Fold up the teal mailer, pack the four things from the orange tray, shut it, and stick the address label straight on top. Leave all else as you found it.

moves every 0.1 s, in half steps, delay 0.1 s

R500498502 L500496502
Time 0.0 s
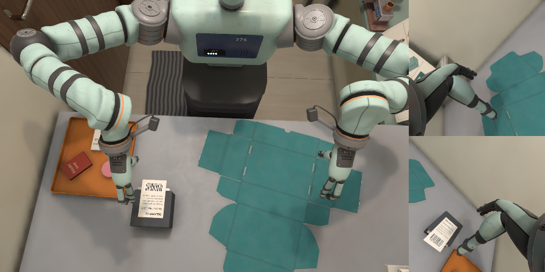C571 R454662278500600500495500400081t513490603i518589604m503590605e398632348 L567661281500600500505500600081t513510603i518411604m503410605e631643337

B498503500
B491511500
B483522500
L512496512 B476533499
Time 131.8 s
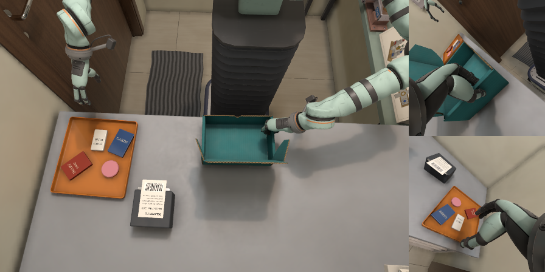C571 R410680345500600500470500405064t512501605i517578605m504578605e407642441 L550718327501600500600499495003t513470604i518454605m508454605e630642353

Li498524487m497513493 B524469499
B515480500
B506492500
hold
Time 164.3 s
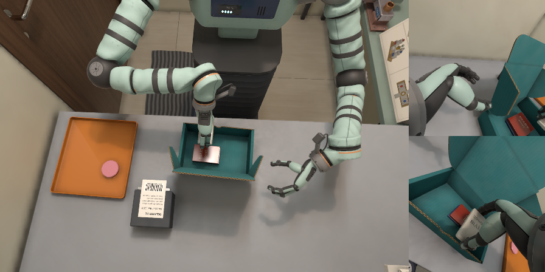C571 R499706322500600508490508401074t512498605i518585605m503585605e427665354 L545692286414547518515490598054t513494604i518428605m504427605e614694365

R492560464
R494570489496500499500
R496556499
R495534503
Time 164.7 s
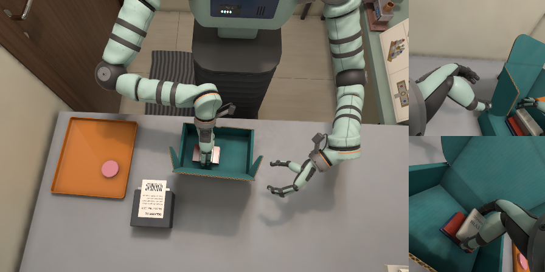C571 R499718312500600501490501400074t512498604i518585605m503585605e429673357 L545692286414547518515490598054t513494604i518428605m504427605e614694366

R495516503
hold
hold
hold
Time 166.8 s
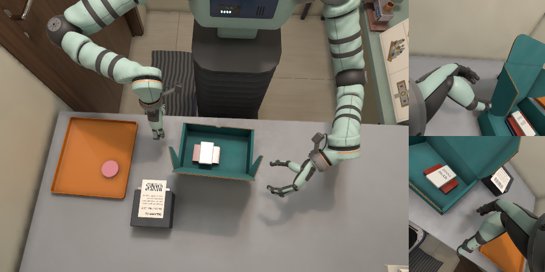C571 R459705332504594535489535407081t513490603i518588605m503590605e398654382 L545692286414547518515490598054t513494604i518428605m504427605e614694365

R401512426475502506500
R403512425473502505500
R403514425473502503500
R405518425473502503500
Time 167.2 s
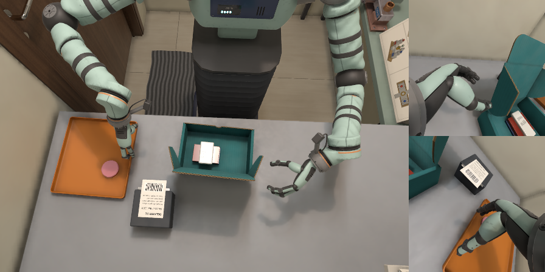C571 R433709313502599517487517402081t513490603i518588605m503590605e395654392 L545692286414547518515490598054t513494604i518428605m504427605e614694365

R413524430473502503500
R439542453481502505500
R470556475489502502500
R490544488
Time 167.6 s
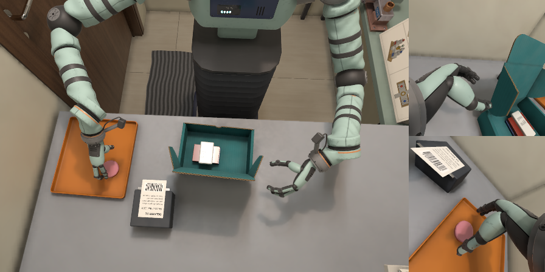C571 R417715300501600503486503401081t513490603i518588605m503590605e396659392 L544692286414547518515490598054t513494604i518428605m504427605e614694365

R499524496496500501500
hold
hold
hold
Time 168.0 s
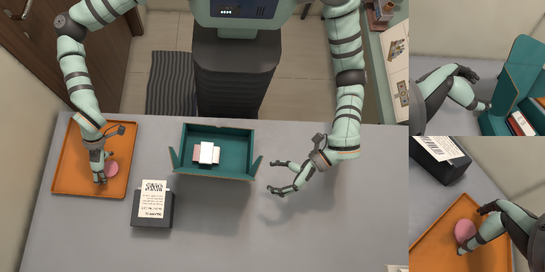C571 R416722298501600500485500401081t513490603i518588605m503590605e398663392 L545692286414547518515490598054t513494604i518428605m504427605e614694365

hold
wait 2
R504496503
hold
hold
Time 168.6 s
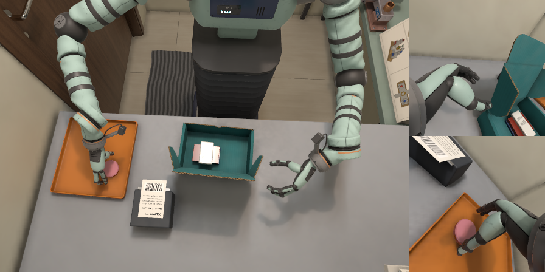C571 R416722298500600500485500401081t513490603i518588605m503590605e398663392 L545692286414547518515490598054t513494604i518428605m504427605e614694365

hold
R500514502t500505501i500496501m500495500
R497532504
R499534504t500504501i500499500m501500500
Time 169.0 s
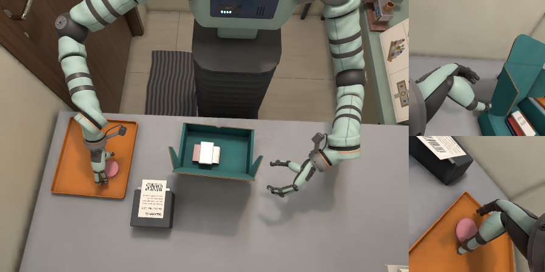C571 R416725299501600500485500401078t513493604i518582606m503586605e398665392 L545692286414547518515490598054t513494604i518428605m504427605e614694365

R500526502500502502500t500507502i500500499m500499500
R502512502t500501500i500504499m500498500
R502500502500500500500t500503501m500499500
Rt500508501i500499500m500497500
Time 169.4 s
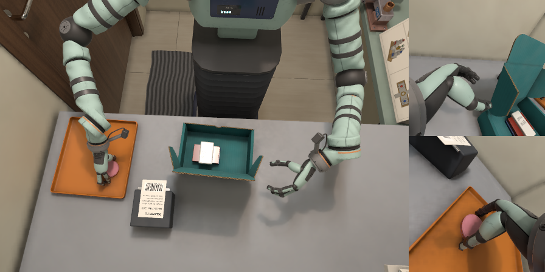C571 R415729299500600500485500401075t513497605i518583606m504585605e399668391 L545692286414547518515490598054t513494604i518428605m504427605e614694365

Rt500516502i500493502m500495501
Rt500518501i500490502m500494501
Rt501516499i500491501m500494500
R500496502
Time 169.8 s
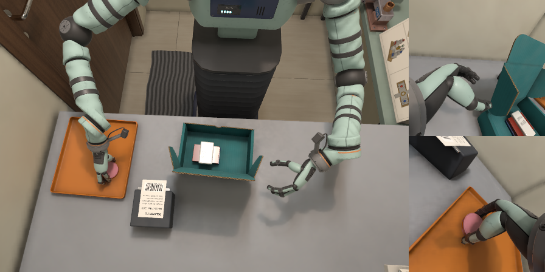C571 R416729299500600500485500401056t513510607i518577608m504580606e399667391 L545692286414547518515490598054t513494604i518428605m504427605e614694365

R500472500t501511498i500493500m500497499
R502440500t500511498i499490500m500496500
R509416508502500500500t500512498i499489500m500494500
R519406518506500501500t501514498i499488499m500493500
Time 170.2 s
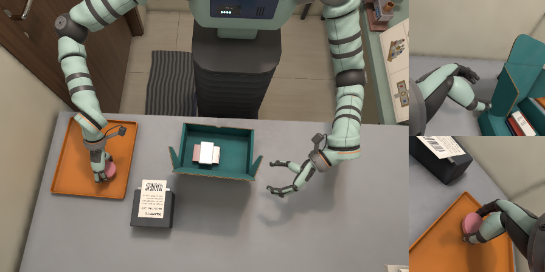C571 R416718299500600501485501401053t513511605i517576607m504577605e397661392 L544692286414547518515490598054t513494604i518428605m504427605e614694365

R548428541513498498500i500488499
R575458562519498497500t501517497i500488499m500493499
R585476571523498496500i500488499
R589486574525498496500
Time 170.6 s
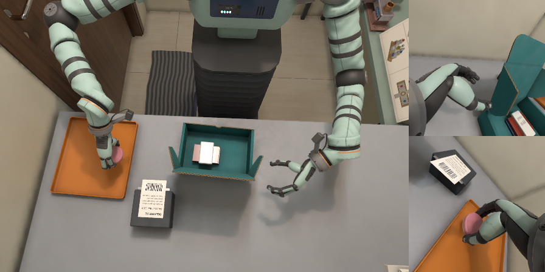C571 R430708311501599513486513402053t513510605i518574606m503576605e394653392 L545692286414547518515490598054t513494604i518428605m504427605e614694365

R591488574527498497500
R591488574525498496500
R593488575525498496500
R596490569523496498500
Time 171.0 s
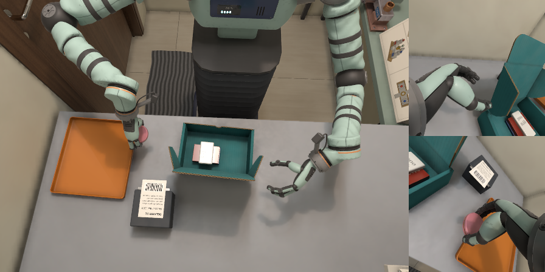C571 R449706328503595530487531406053t513510605i518574606m503576605e396652387 L545692286414547518515490598054t513494604i518428605m504427605e614694365

R603492550
R612492532502498498500
R618494512492498499500
R618496498482498501500e575544418
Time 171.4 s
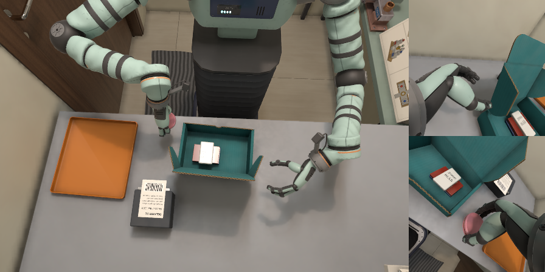C571 R473705335503595532489532406053t513510605i518574606m503576605e405657372 L545692286414547518515490598054t513494604i518428605m504427605e614694365

R617498492478500500500t501519497
R616498487480500501500
R606498474480498501500
R595498457480498501500
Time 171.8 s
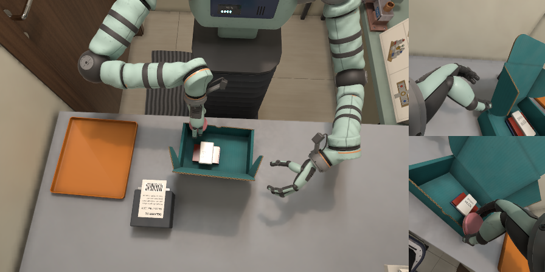C571 R498705330501599517490517402053t513510605i518574606m503576605e426664355 L545692286414547518515490598054t513494604i518428605m504427605e614694366

R583500441482500501500
R573502431484500499500
R564510432484500499500
R555522440486500500500
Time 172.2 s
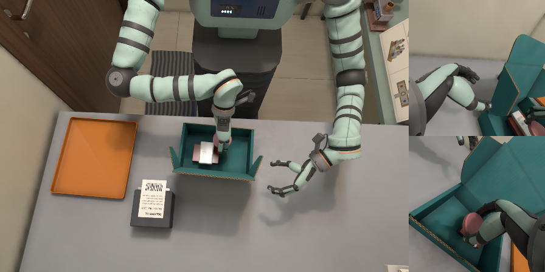C571 R515707315500600505490505401053t513510605i518574606m503576605e443667347 L545692286414547518515490598054t513494604i518428605m504427605e614694366

R533546463490500498500
R511568486494500499500
R496576497
R494572501
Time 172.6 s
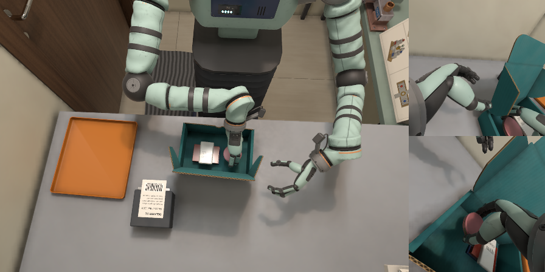C571 R520720310499600500490500401053t513510605i518575606m503576605e449674349 L545692286414547518515490598054t513494604i518428605m504427605e614694366

R494552501
R498532502
R497514504
R497502504
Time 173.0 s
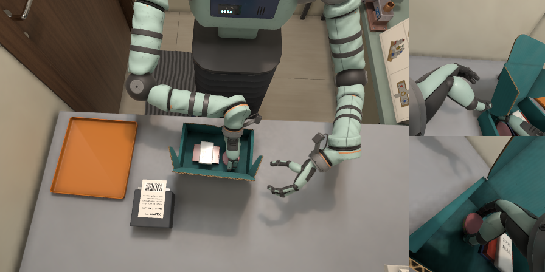C571 R520729310500600500490500401053t513510605i518575606m503576605e450678351 L545692286414547518515490598054t513494604i518428605m504427605e614694366

hold
hold
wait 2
R498496502
R496498501
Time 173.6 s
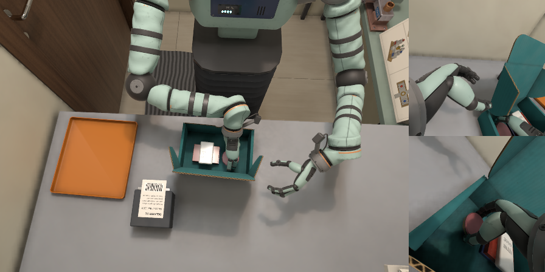C571 R520729310500600500490500401053t513510605i518575606m503576605e449678351 L545692286414547518515490598054t513494604i518428605m504427605e614694366

hold
hold
hold
R500494502t501509499i499494500m500497500 L497498508502494500500
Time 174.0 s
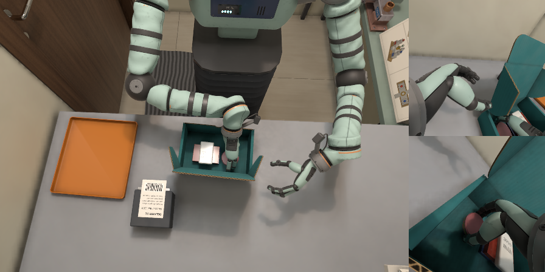C571 R519729309500600500490500401053t513510605i518575606m503576605e449678351 L545692286414547518515490598054t513494604i518428605m504427605e614694366

Rt501500500i500499500m500499500 L496498513502490500500
R499492504t500499500i500501500m500501500 L496496511500492500500
R499484504t500499500i500502500m500502500
R498462502t500499500i500502500m500503500
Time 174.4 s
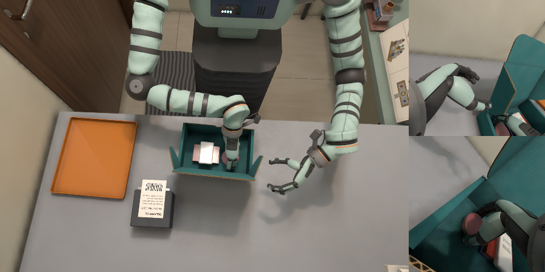C571 R519728310500600500490500401057t513508605i518576606m503577605e449677351 L544692287413547514510489599054t513494604i518428605m504427605e615695368

R497436504t500498500i500503500m500503500
R496416513t500492500i500504500m500504500e491468482
R487410526502500500500i500502500m500501500e483462483
R459430548510500500500i500499500m500499500e458472499
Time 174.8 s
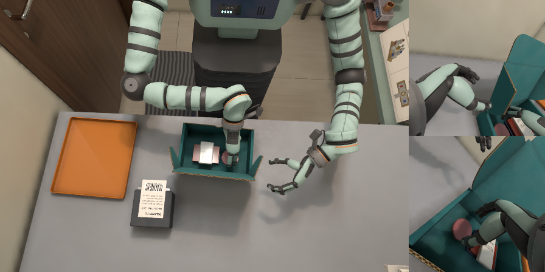C571 R518711312500600500490500401066t513502605i518580606m503581605e446671348 L544692287413547514510489599054t513494604i518428605m504427605e615695368

R428456565514500498500e428478516
R411476572517500497500i500499500
R405482569517500495500
R399482554515502484500
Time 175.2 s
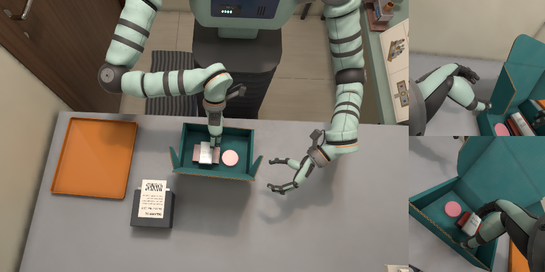C571 R501705327503599511491511401067t513500605i518578606m503579605e427667355 L544692287413547514510489599054t513494604i518428605m504427605e615695368

R397478535511502471500 L500498502
R395474520506502463500e374478631
R392472512503502458500e387462649
R393470506502502456500e409444651
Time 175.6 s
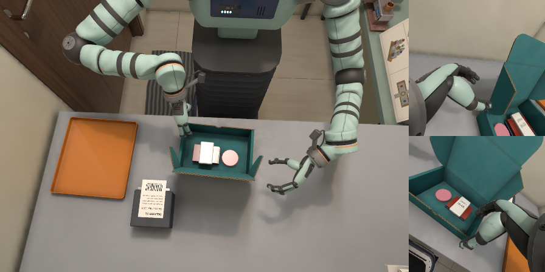C571 R482700332526595516493519402067t513500605i518578606m503579605e407664374 L544693287413547514510489599054t513494604i518428605m504427605e615695368

R398470501502502456500
R410474480498504453500
R425476455494508450500
R452484427490514452500
